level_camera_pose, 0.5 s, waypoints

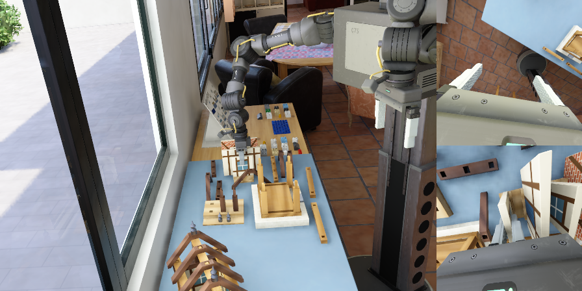R 21 879 1693, 0 100 -1, -3 1 100, 11. L 375 439 927, 0 100 0, -21 0 98, 110. Base. Camera 978, -4 42 91, 100 10 0
R505720673500600499497501600011 L594610482500600500479500598110 B500500500

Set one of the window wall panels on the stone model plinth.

R507696668500600499497501600000
